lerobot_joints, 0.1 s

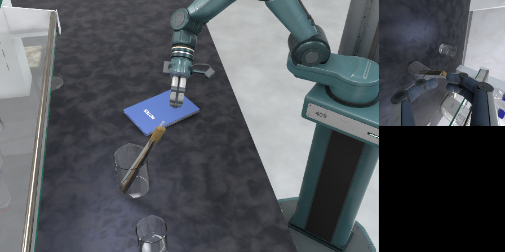R joints 80 -23 28 105 61 59 -133, 421 -341 1086, 69 33 -65, 49 45 75, 13, tips 0 -14 108, 10 13 109, -10 13 109. Torso joints 750. Camera 1135 213 1818, -61 -44 -66, -58 82 0
{"j1.pos": 79.8, "j2.pos": -22.9, "j3.pos": 27.7, "j4.pos": 104.5, "j5.pos": 61.4, "j6.pos": 59.4, "j7.pos": -132.5, "grip.pos": 12, "thumb_x.pos": 0.0, "thumb_y.pos": -14.0, "thumb_z.pos": 108.4, "index_x.pos": 9.7, "index_y.pos": 13.1, "index_z.pos": 109.0, "middle_x.pos": -9.7, "middle_y.pos": 13.1, "middle_z.pos": 109.0, "t1.pos": 749.8}

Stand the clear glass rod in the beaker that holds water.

{"j1.pos": 79.7, "j2.pos": -19.2, "j3.pos": 36.7, "j4.pos": 98.0, "j5.pos": 66.3, "j6.pos": 68.7, "j7.pos": -125.8, "grip.pos": 12, "thumb_x.pos": 0.0, "thumb_y.pos": -13.8, "thumb_z.pos": 108.6, "index_x.pos": 9.7, "index_y.pos": 13.2, "index_z.pos": 109.0, "middle_x.pos": -9.7, "middle_y.pos": 13.2, "middle_z.pos": 109.0, "t1.pos": 749.8}
